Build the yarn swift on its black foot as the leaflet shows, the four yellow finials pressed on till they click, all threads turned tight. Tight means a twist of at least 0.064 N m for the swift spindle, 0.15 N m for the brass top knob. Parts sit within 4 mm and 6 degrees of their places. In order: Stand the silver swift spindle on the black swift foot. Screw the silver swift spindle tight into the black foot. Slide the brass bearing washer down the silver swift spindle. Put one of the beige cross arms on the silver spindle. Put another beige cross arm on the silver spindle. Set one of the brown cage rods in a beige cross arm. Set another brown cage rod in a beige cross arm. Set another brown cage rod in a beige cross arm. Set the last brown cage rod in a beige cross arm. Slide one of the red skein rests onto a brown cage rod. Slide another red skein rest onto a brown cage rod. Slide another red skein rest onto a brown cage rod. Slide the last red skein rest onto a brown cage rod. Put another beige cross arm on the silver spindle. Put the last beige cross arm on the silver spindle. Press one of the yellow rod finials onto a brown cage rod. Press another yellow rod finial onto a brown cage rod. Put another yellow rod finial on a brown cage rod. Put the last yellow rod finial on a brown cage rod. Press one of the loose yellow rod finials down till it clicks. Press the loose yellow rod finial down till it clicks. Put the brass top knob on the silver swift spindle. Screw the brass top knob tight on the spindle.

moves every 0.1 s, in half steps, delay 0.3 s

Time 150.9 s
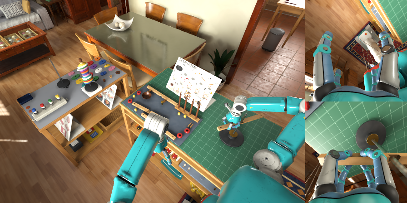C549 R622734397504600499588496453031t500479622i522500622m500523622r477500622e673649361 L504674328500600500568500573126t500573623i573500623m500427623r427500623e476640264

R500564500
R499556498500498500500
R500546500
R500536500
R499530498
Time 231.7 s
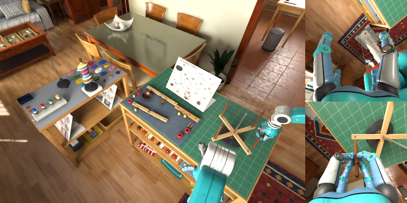C549 R656720369500600500547500588008t500489622i512500623m500510623r490500623e707632331 L543658291500600500567500574126t500573623i573500623m500427623r427500623e515626227

R498506496t501512493i480498488m503482489r518498489
R496512493503500501500i480498488m503482489r519498488
R495514491i480498488m503482489r519498488
R495514491503500501500i480498488m503482489r518498488
R494514492504500503500i480498488m503482489r518498488
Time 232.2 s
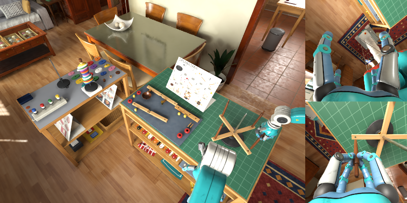C549 R655721368500600501547500588008t500489622i512500623m500510623r490500623e707632331 L543658291500600500567500574126t500573623i573500623m500427623r427500623e515626227

R494514492t501512493i480498488m503482489r518498489
R497510495503500501500t501512493i480498488m503482489r518498489
R501508497t501512493i480498488m503482489r518498489
Rt501512493i480498488m503482489r518498489
R499506498i480498488m503482489r518498489
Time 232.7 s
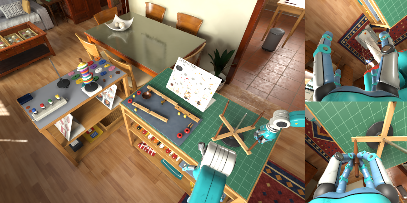C549 R654724367499600503547498588008t500489622i512500623m500510623r490500623e706633332 L543658291500600500567500574126t500573623i573500623m500427623r427500623e515626227

R499506498i480498488m503482489r518498489
R500506500t501513492i480498488m503482489r518498489
R502506499t501513492i480498488m503482489r518498489
R502508499t501512493i480498488m503482489r518498489
R502510499t501512493i480498488m503482489r518498489
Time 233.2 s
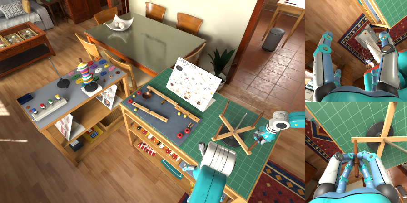C549 R654725367499600503547498588008t500489622i512500623m500510623r490500623e706634332 L543658291500600500567500574126t500573623i573500623m500427623r427500623e515626227

R502512499t501512493i480498488m503482489r518498489
R500514500t501512493i480498488m503482489r518498489
R499514498t501512493i480498488m503482489r518498489
R501516497t501512493i480498488m503482489r518498489
R502516499t501512493i480498488m503482489r518498489
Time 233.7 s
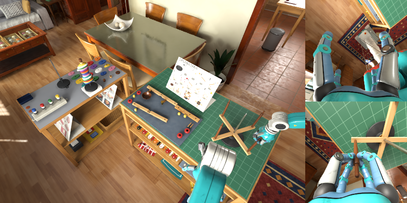C549 R654727367499600503547497588008t500489622i512500623m500511623r490500623e706635333 L543658291500600500567500574126t500573623i573500623m500427623r427500623e515626227

R502514499t501512493i480498488m503482489r518498489
R502514499t501512493i480498488m503482489r518498489
Ri480498488m503482489r518498489
Rt501512493i480498488m503482489r518498490
R500502500t501513493i480498488m503482489r518498490
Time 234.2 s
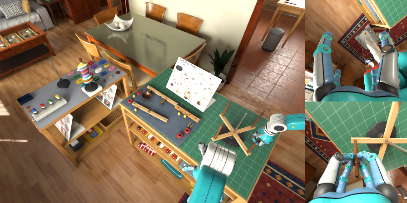C549 R654731367499600503547497588008t500489622i512500623m500511623r490500623e706637334 L543658291500600500567500574126t500573623i573500623m500427623r427500623e515626227

Rt501513493i480498488m503482489r518498489
Rt501513493i480498488m503482489r518498489
Rt501513492i480498488m503482489r518498489
Rt501513492i480498488m503482489r518498489
Rt501513492i480498488m503482489r518498489
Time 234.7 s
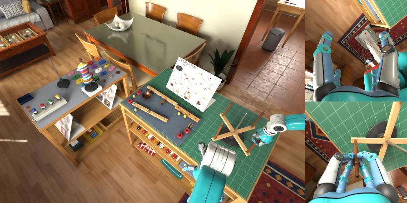C549 R654732367499600503547497588008t500489622i512500623m500511623r490500623e706638334 L543658291500600500567500574126t500573623i573500623m500427623r427500623e515626227

Rt501510494i484498491m502485492r515498492
R501498497t500504498i493499497m501494497r506499497
R501492497t500499500i501500500m500501500r499500500
Rt500498500i502500500m500502500r498500500
hold
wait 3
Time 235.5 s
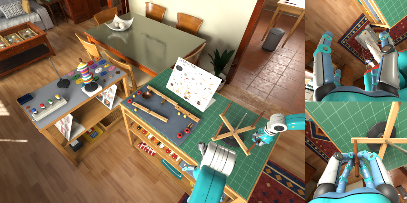C549 R654730367499600504547497588012t500487623i514500623m500513624r488500624e706637334 L542658291500600500567500574126t500573623i573500623m500427623r427500623e515626227

hold
hold
hold
hold
Rt500491501i509500500m500510500r489500500
